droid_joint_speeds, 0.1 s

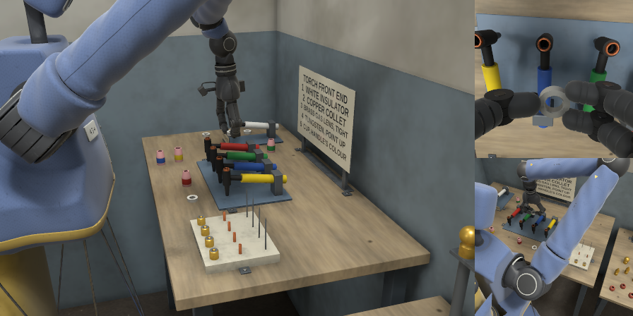R joints 131 15 -107 126 -63 25 106, 532 65 168, 7 0 -100, -11 99 -1, 21, tips 0 -24 159, 15 19 160, -15 19 160. Torso joints 536. Base. Camera 381 -1222 611, 12 92 -37, 99 -14 -2

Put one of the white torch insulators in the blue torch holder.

[-0.04, 0.03, 0.00, 0.21, 0.05, -0.12, 0.16, 0.96, 0.000, 0.000, 0.000, 0.000, 0.000, 0.000, 0.000, 0.000, 0.000, 0.010, 0.000, 0.000, 0.00]
